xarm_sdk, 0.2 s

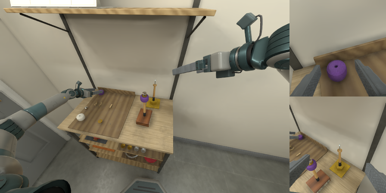R 538 -137 1302, 67 45 -59, 47 -87 -14, 128. L 787 531 921, 82 -24 -52, -28 -96 1, 78. Base. Camera 138 11 1511, 72 8 -69, 11 -99 0
right.set_servo_cartesian([538.1, -136.6, 1302.0, -166.4, -52.5, 17.2])
right.set_gripper_position(850)
left.set_servo_cartesian([787.2, 531.0, 920.7, 179.3, -58.4, -15.6])
left.set_gripper_position(520)
base.move(0.0, 0.0, 0.0)

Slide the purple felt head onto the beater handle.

right.set_servo_cartesian([538.0, -136.8, 1302.0, -166.4, -52.6, 17.2])
left.set_servo_cartesian([788.3, 536.0, 918.4, 179.9, -58.2, -15.6])
base.move(0.0, -0.1, 0.0)
